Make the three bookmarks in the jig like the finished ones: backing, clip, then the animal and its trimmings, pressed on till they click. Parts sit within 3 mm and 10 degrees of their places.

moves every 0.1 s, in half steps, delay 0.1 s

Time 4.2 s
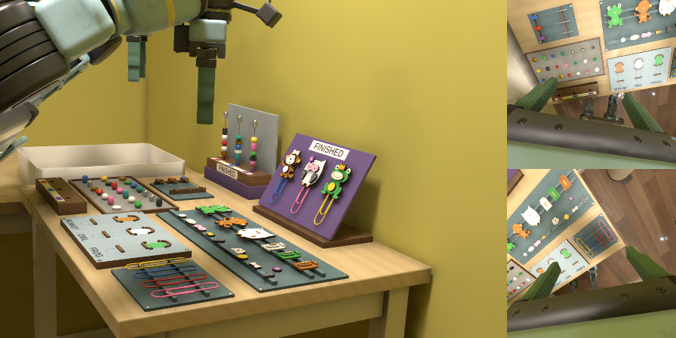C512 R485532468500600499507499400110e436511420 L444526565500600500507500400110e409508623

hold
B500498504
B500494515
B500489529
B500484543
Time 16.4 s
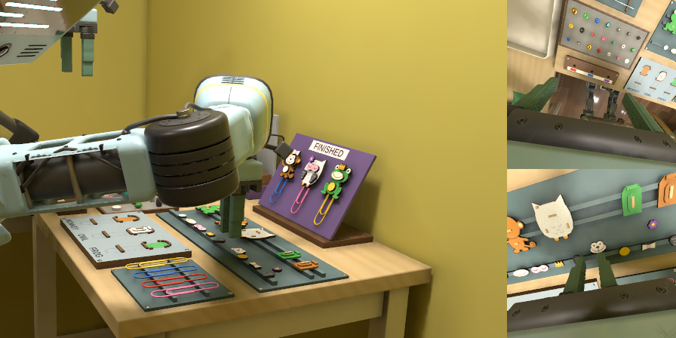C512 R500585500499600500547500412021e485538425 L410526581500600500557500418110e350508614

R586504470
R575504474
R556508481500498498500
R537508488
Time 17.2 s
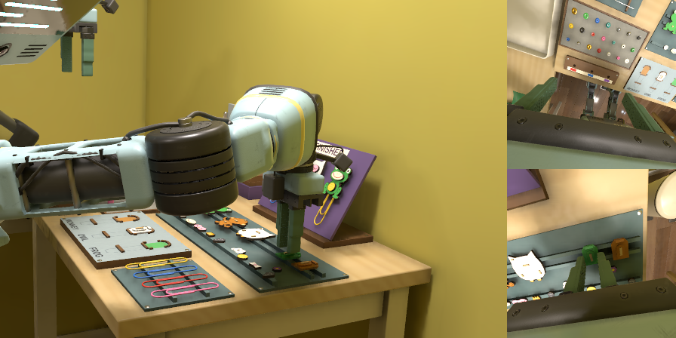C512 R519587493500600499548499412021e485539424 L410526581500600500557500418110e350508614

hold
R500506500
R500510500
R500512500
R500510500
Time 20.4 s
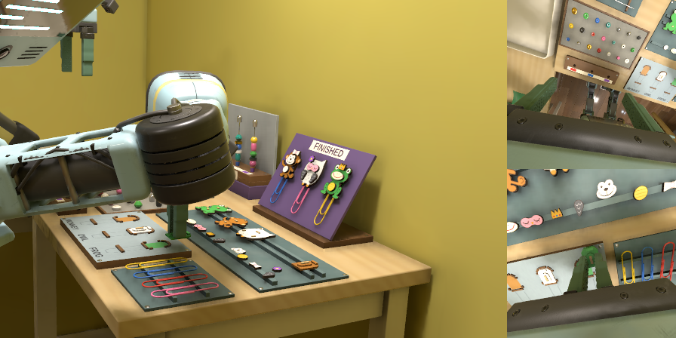C512 R468585499501600499548499412013e483535423 L410526581499600500557500418110e351508614

R462510504
R480510501
hold
R500500500
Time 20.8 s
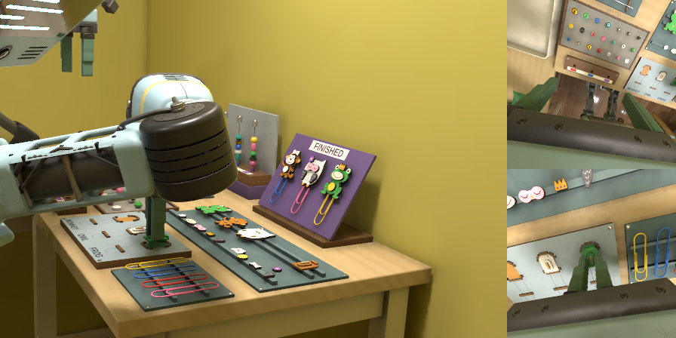C512 R464586499500600500548499412013e484535425 L410526581499600500557500418110e351508614

hold
hold
R500506502502502500500
R500512502
R502514500e500500498
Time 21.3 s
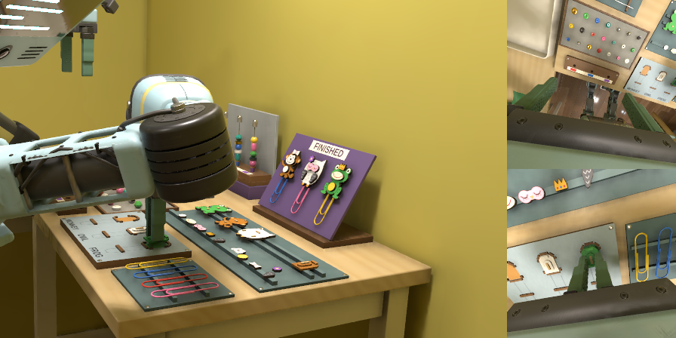C512 R464587499500600500547500412013e484535425 L410526581499600500557500418110e351508614

R502512500
R500506500
R500506500
hold
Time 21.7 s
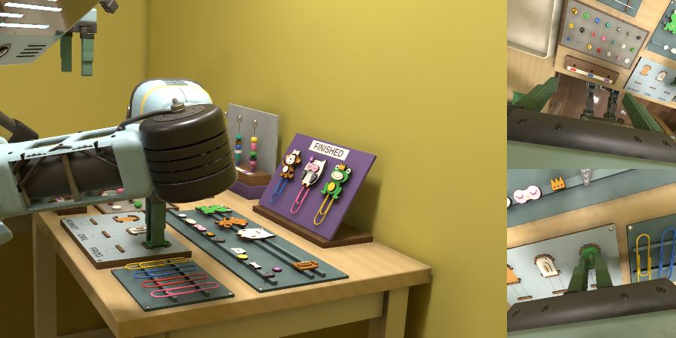C512 R464589499500600500547500412013e484535424 L410526581500600500557500418110e350508614

hold
R500500500
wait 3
R500500500500500500510
R500500500500500500508
hold
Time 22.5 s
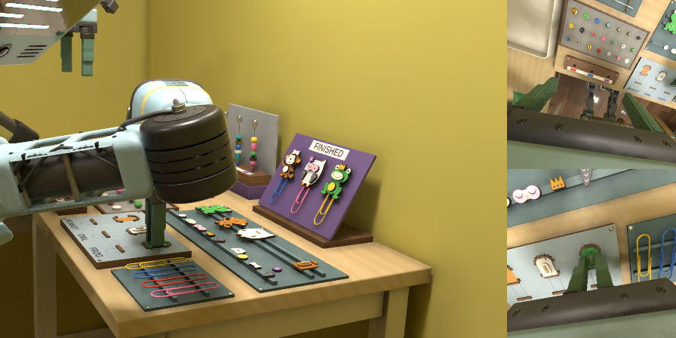C512 R464589499500600500547500412023e484535424 L410526581500600500557500418110e350508614

R500494500
R500488502
R514484498
R533486493
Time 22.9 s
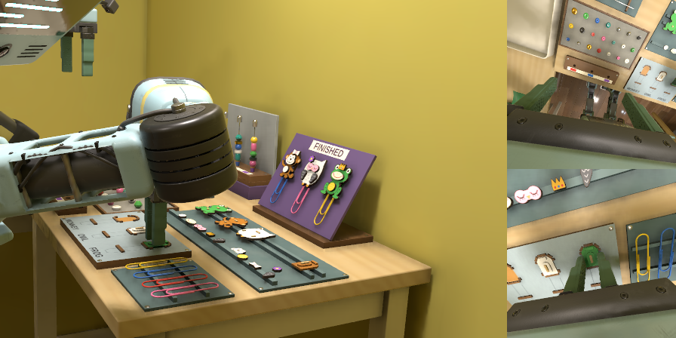C512 R464587499500600500547500412021e484535424 L410526581500600500557500418110e350508614

R562490484
R587492476
R603494471
R607496470e494510473
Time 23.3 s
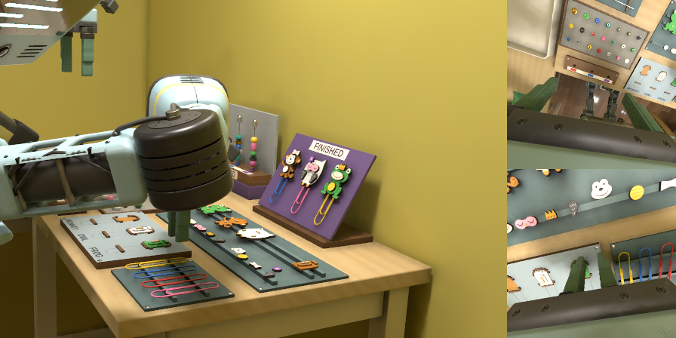C512 R479585495500600500547500412021e482538417 L410526581500600500557500418110e350508614

R605498473e495506481
R605498473e499506494
R605500473e499504496
R605502473
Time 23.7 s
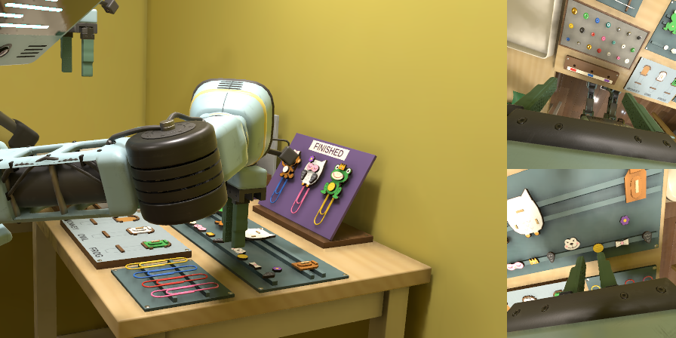C512 R502584489500600500547500412021e482539415 L410526581500600500557500418110e350507614

R593504475
R580506481
R557508487
R535512492
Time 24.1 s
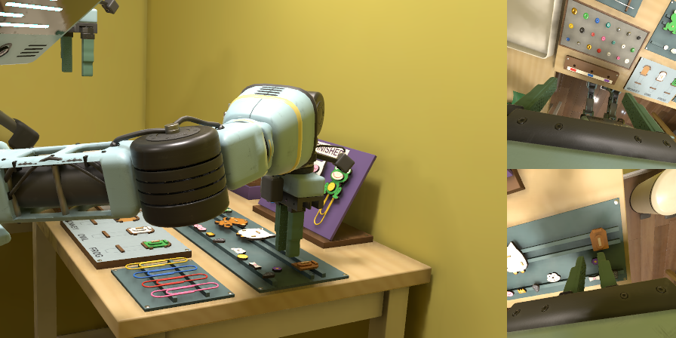C512 R521585483500600500547500412021e483540417 L410526581500600500557500418110e350508614

R518508497
hold
R500500500
hold
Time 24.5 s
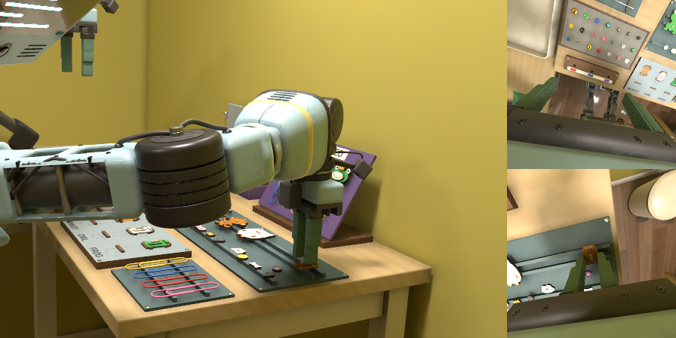C512 R524587482500600500547500412021e483541417 L410526581500600500557500418110e350508614

hold
R500504500
R500508502
R500510502
R500510500
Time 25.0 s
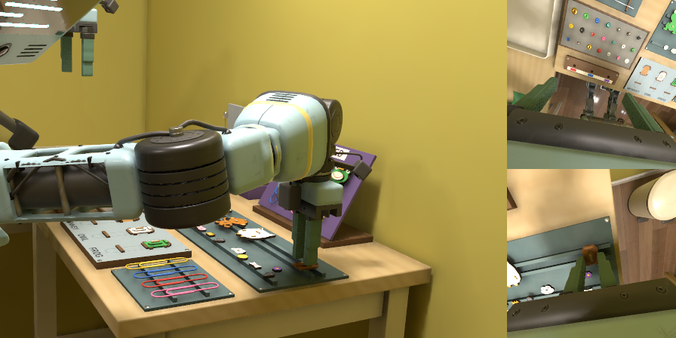C512 R524588483500600500547500412021e483541417 L410526581500600500557500418110e350508614

hold
R500502500
hold
hold
R500500500500498500488
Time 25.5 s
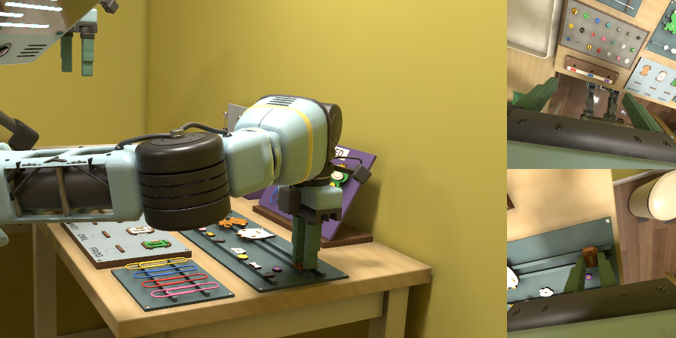C512 R524589483500600500547500412021e483542417 L410526581499600500557500418110e350508614

hold
R500500500500500500500
hold
hold
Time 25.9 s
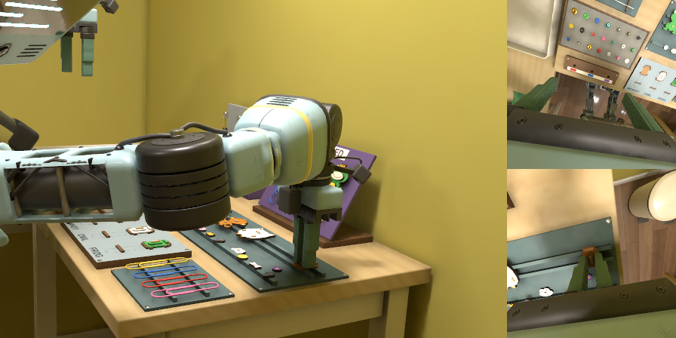C512 R524589483500600500548500412013e483542417 L410526581499600500557500418110e350508614

R500492500
R498480500
R487478508
R472486517
R449492533
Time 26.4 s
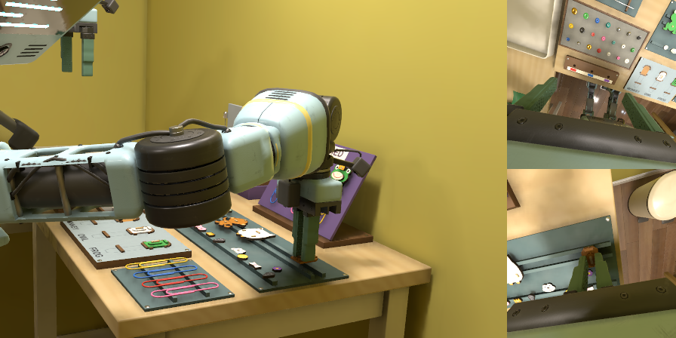C512 R523586484500600500548500412013e483540418 L410526581499600500557500418110e350508614

R425494547e502488514
R412494555e503486520
R410496557e504486528
R412498557500500502500e505488530
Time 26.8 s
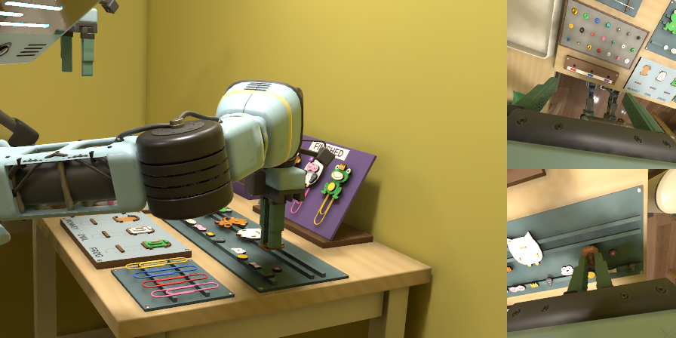C512 R504584496501600500548500412013e484538421 L410527581499600500557500418110e350508614

R412498555e506488538
R412496555e505484544
R410498555
R412500557
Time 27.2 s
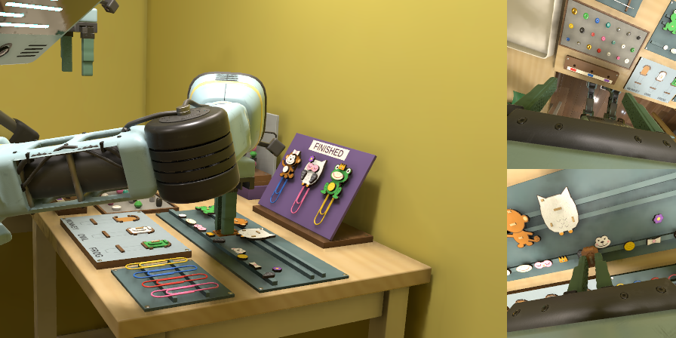C512 R487584506500600500548500412013e485535431 L410526581500600500557500418110e351508614

R412502557
R412502555e498482565
R410502555e493478572
R412502555e490482577
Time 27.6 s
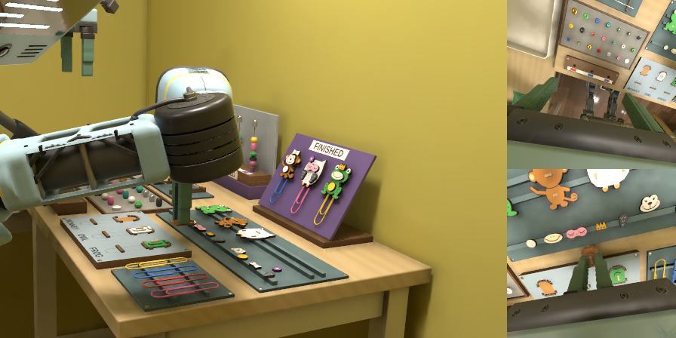C512 R468584519500600500548500412013e485531446 L410526581499600500557500418110e350507614

R412506555e487486579
R421506549
R434506543
R454506530
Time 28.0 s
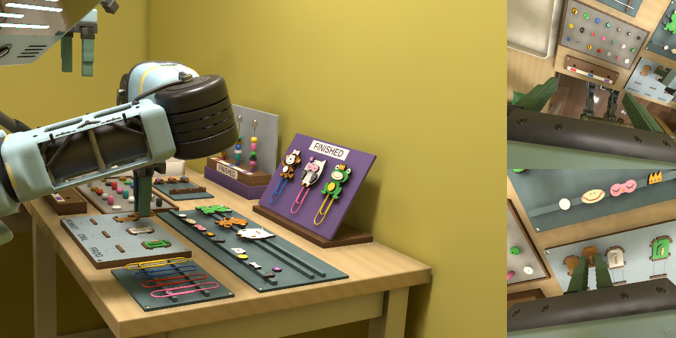C512 R450585530500600500548500412013e482529462 L410526581499600500557500418110e351508614

R471508519
R485506508
hold
R500500500
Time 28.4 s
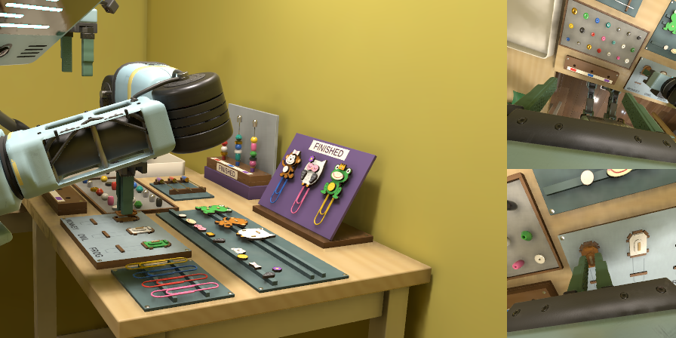C512 R444586534500600500548500412013e481529466 L410526581499600500557500418110e351508614

hold
hold
R502506500
R502512500
R502514500
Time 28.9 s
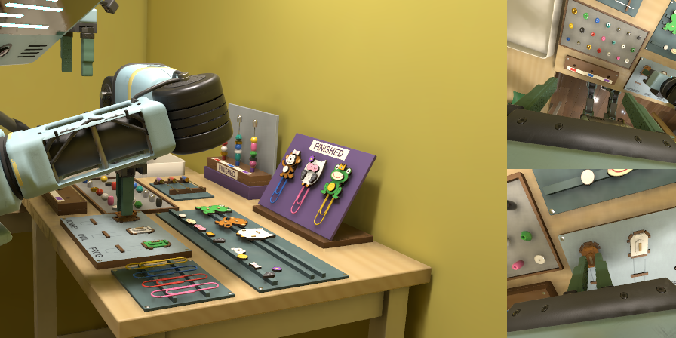C512 R445587534500600500548500412013e481530466 L410526581500600500557500418110e350508614

R500512500
hold
R500502500
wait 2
R500502500500500500513
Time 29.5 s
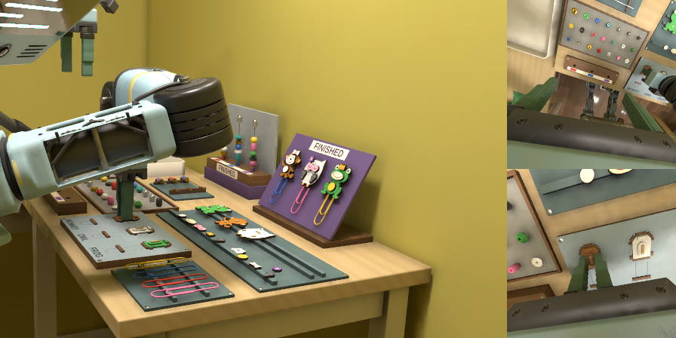C512 R445589534500600500548500412013e481530466 L410526581500600500557500418110e350508614

hold
hold
hold
R500498500
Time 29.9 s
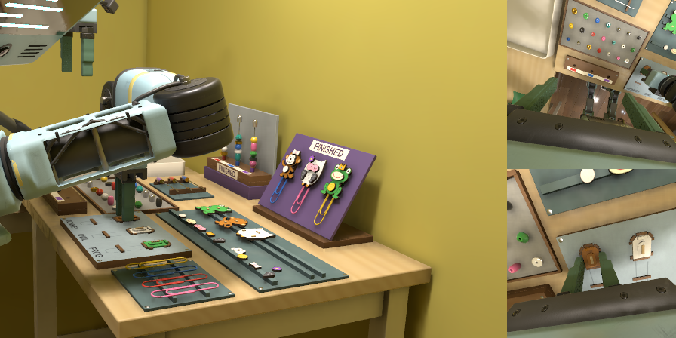C512 R445589534500600500548500412026e481530466 L410526581500600500557500418110e350508614

R500490500
R503484493
R511484478
R521488456e510490450
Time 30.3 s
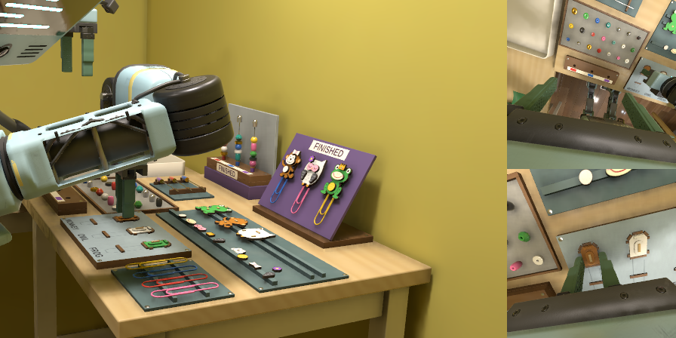C512 R446586532500600500548500412026e482529463 L410526581500600500557500418110e350508614

R535492427
R543494406
R546494397
R546496399e503510380
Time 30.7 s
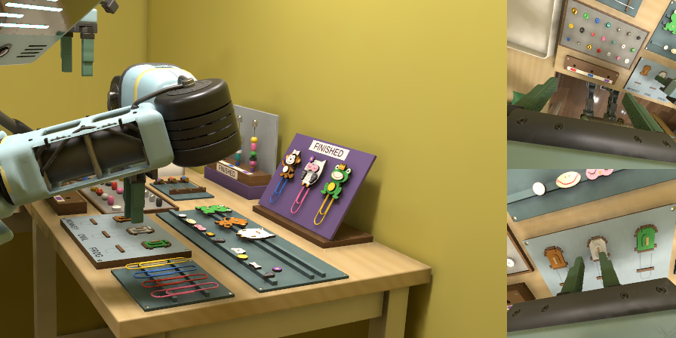C512 R454585513500600501548501412026e485531442 L410526581500600500557500418110e350508614

R546496399
R546498399
R548500397
R548500397
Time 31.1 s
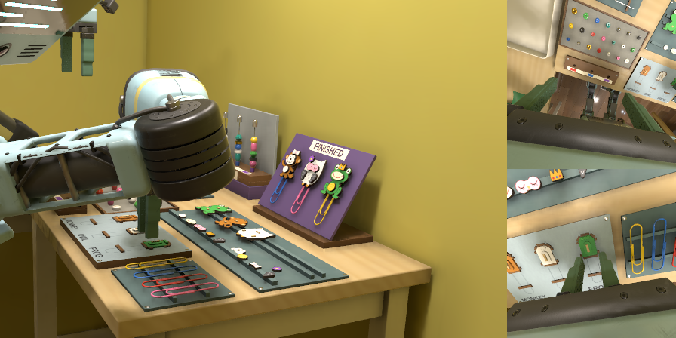C512 R464584491500600501548501412026e482536416 L410526581500600500557500418110e350508614

R546500399
R546502399e449528399
R548504399
R545504404
